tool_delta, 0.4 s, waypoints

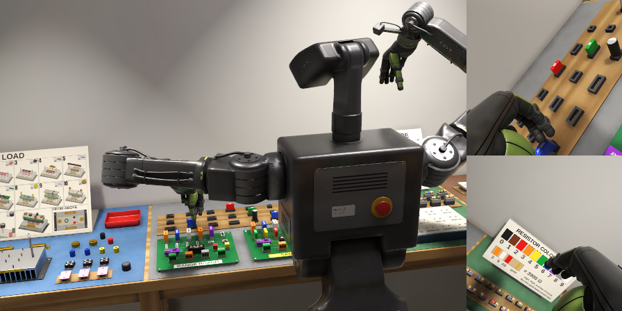R 463 284 1495, 0 100 0, -13 0 99, 96, tips 15 -12 123, 21 106 124, 4 106 125, -13 107 122, -28 104 102. L -155 691 1504, 2 100 4, -28 4 -96, 17, tips 14 -30 124, 23 -63 125, 7 -63 125, -10 -41 65, -22 -39 59. Base. Camera 753, -1 31 95, 100 5 0

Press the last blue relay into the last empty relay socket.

R500500500t500500500 L475482502501497452499t500500500i500500500m500500500r500500500l500500500 B500500500
